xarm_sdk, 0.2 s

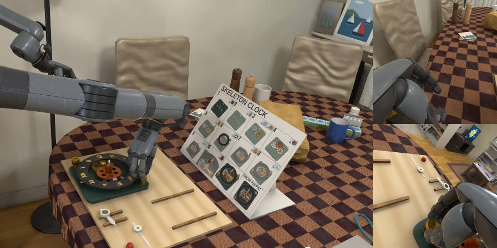R 545 -274 66, 0 -3 -100, -89 -45 1, 15, tips 17 30 123, 25 62 126, 6 62 125, -13 42 57. L 496 167 175, 18 -51 -84, -87 -48 10, 13, tips 16 -26 123, 25 -67 125, 6 -43 74, -13 -40 67. Base. Camera -12 -1092 736, 59 68 -44, 79 -61 11
right.set_servo_cartesian([545.2, -274.0, 66.1, 179.5, -1.4, -63.4])
right.set_gripper_position(136)
right.move_thumb(16.6, 30.3, 123.2)
right.move_index(24.9, 62.2, 125.5)
right.move_middle(5.6, 62.2, 124.5)
right.move_ring(-13.5, 41.9, 57.2)
left.set_servo_cartesian([495.8, 167.1, 175.2, 173.3, -31.9, -57.4])
left.set_gripper_position(115)
left.move_thumb(16.3, -25.6, 123.4)
left.move_index(25.3, -66.9, 125.0)
left.move_middle(5.6, -43.3, 74.4)
left.move_ring(-13.1, -40.3, 66.7)
base.move(0.0, 0.0, 0.0)

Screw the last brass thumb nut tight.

right.set_servo_cartesian([546.3, -273.6, 67.0, 179.5, -1.4, -60.4])
right.set_gripper_position(14)
right.move_thumb(16.6, 31.3, 123.2)
right.move_index(24.9, 61.3, 125.6)
right.move_middle(5.6, 61.2, 124.5)
right.move_ring(-13.2, 41.2, 57.7)
left.set_servo_cartesian([495.6, 167.4, 175.0, 173.3, -31.9, -57.4])
left.set_gripper_position(120)
left.move_thumb(16.4, -25.5, 123.5)
left.move_index(24.7, -67.0, 125.0)
left.move_middle(5.6, -43.3, 74.5)
left.move_ring(-13.1, -40.3, 66.8)
